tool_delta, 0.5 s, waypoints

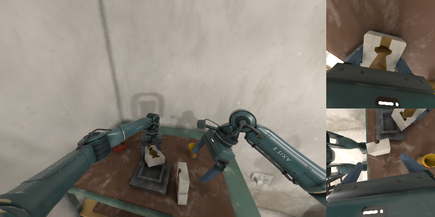R 133 346 282, -47 88 2, 4 0 100, 110. L -70 500 468, -6 95 -29, 90 18 40, 80. Base. Camera 540, 0 41 91, 100 0 0

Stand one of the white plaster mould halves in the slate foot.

R500500500500500500500 L502480457478516521490 B500500500
